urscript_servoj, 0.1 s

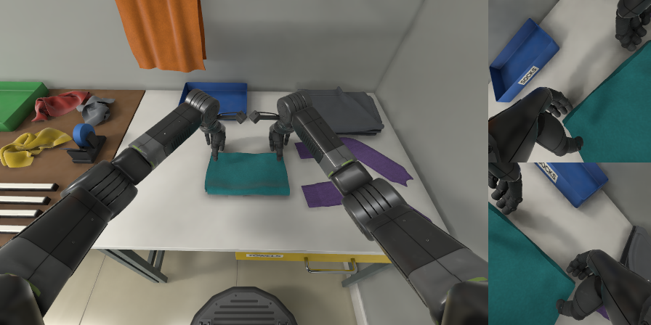R joints 49 8 -36 60 26 -83 19, 574 -111 840, -34 -4 -94, 93 12 -34, 53, tips 15 13 124, 21 80 125, 4 81 125, -13 81 122, -27 82 109. L joints 56 11 -54 58 39 -77 27, 575 90 841, -34 6 -94, -93 14 34, 52, tips 15 -13 125, 21 -80 125, 4 -80 126, -13 -81 121, -27 -83 110. Torso joints 354. Base. Head 0 52. Camera 72 0 1438, 61 0 -79, 0 -100 0
servoj([0.8558, 0.1351, -0.6322, 1.0514, 0.4514, -1.4423, 0.3335]) # right
rq_move(115) # right
set_thumb([0.015, 0.013, 0.124]) # right
set_index([0.021, 0.080, 0.125]) # right
set_middle([0.004, 0.081, 0.125]) # right
set_ring([-0.013, 0.081, 0.122]) # right
set_little([-0.027, 0.082, 0.109]) # right
servoj([0.9819, 0.1937, -0.9485, 1.0117, 0.6888, -1.3476, 0.4711]) # left
rq_move(116) # left
set_thumb([0.015, -0.013, 0.125]) # left
set_index([0.021, -0.080, 0.125]) # left
set_middle([0.004, -0.080, 0.126]) # left
set_ring([-0.013, -0.081, 0.121]) # left
set_little([-0.027, -0.083, 0.110]) # left
set_torso([0.354])
set_base([0.000, 0.000, 0.0000])
set_head([-0.0002, 0.9072])

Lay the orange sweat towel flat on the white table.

servoj([0.8544, 0.1416, -0.6310, 1.0715, 0.4468, -1.4425, 0.3377]) # right
rq_move(107) # right
set_thumb([0.015, 0.011, 0.124]) # right
set_index([0.021, 0.083, 0.125]) # right
set_middle([0.004, 0.083, 0.125]) # right
set_ring([-0.013, 0.084, 0.122]) # right
set_little([-0.027, 0.085, 0.109]) # right
servoj([0.9799, 0.2054, -0.9428, 1.0349, 0.6871, -1.3434, 0.4760]) # left
rq_move(108) # left
set_thumb([0.015, -0.011, 0.125]) # left
set_index([0.021, -0.083, 0.125]) # left
set_middle([0.004, -0.083, 0.125]) # left
set_ring([-0.013, -0.084, 0.121]) # left
set_little([-0.027, -0.085, 0.110]) # left
set_base([0.000, 0.000, -0.0001])
set_head([-0.0002, 0.9058])
